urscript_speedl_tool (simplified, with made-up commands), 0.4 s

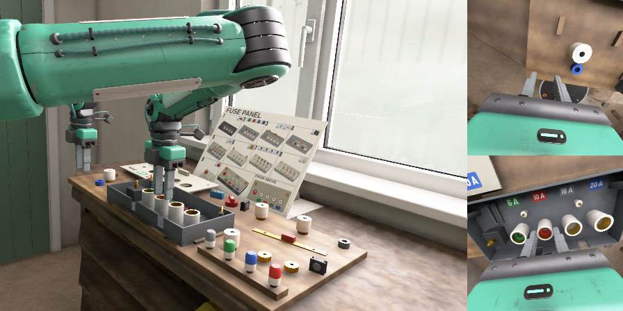R -153 287 842, 0 100 -1, 69 0 -72, 34. L -446 300 1074, 0 100 0, 70 0 -72, 37. Base. Camera 1145, 2 21 98, 100 -8 0

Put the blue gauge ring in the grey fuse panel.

right: speedl(in_tool([0.047, 0.073, -0.042, 0.00, 0.00, 0.04]), a=5)
right: rq_move(168)
left: speedl(in_tool([0.016, 0.047, 0.000, 0.00, 0.00, 0.00]), a=5)
left: rq_move(169)
set_base([0.000, 0.000, 0.000])
